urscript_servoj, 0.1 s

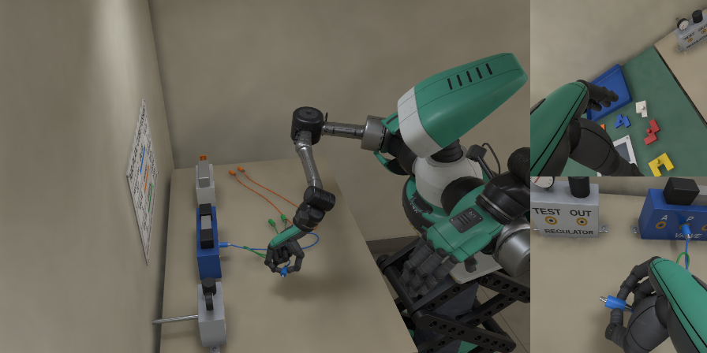R joints 111 28 -99 112 -119 76 -51, 521 35 64, 3 45 -89, 85 -48 -21, 3, tips 18 34 106, 19 59 108, 7 45 63, -10 42 57, -22 41 52. L joints 16 92 58 110 100 -111 24, 356 402 378, 0 0 -100, -100 0 0, 96, tips 15 12 123, 21 -106 124, 4 -106 125, -13 -107 122, -28 -104 102. Torso joints 156. Base. Camera 752 881 939, -18 -82 -54, -97 23 -3
servoj([1.9403, 0.4907, -1.7208, 1.9537, -2.0773, 1.3312, -0.8959]) # right
rq_move(247) # right
set_thumb([0.018, 0.034, 0.106]) # right
set_index([0.019, 0.059, 0.108]) # right
set_middle([0.007, 0.045, 0.063]) # right
set_ring([-0.010, 0.042, 0.057]) # right
set_little([-0.022, 0.041, 0.052]) # right
servoj([0.2793, 1.6096, 1.0132, 1.9221, 1.7479, -1.9360, 0.4121]) # left
rq_move(0) # left
set_thumb([0.015, 0.012, 0.123]) # left
set_index([0.021, -0.106, 0.124]) # left
set_middle([0.004, -0.106, 0.125]) # left
set_ring([-0.013, -0.107, 0.122]) # left
set_little([-0.028, -0.104, 0.102]) # left
set_torso([0.156])
set_base([0.000, 0.000, 0.0000])

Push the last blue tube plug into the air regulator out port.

servoj([1.9342, 0.4219, -1.6880, 1.8541, -2.0196, 1.4018, -0.7936]) # right
rq_move(255) # right
set_thumb([0.019, 0.037, 0.104]) # right
set_index([0.020, 0.053, 0.105]) # right
set_ring([-0.010, 0.042, 0.056]) # right
set_little([-0.022, 0.042, 0.051]) # right
set_base([0.000, 0.000, 0.0002])
